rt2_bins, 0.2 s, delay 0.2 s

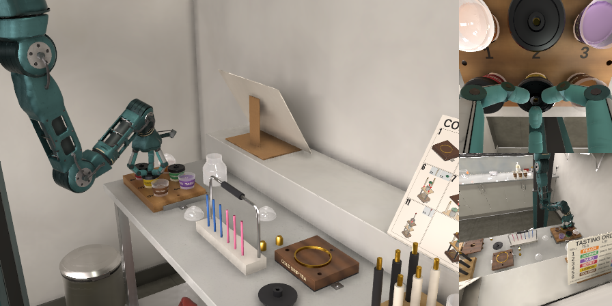R 327 276 67, 1 1 -100, -14 -99 -1, 20, tips 0 -18 135, 16 9 135, -16 9 135. Base. Camera 368 -1299 736, 13 92 -36, 99 -15 -3

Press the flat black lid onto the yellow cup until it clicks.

0 128 128 132 128 128 128 255 128 129 127 126 127 127 130 127 127 128 128 128
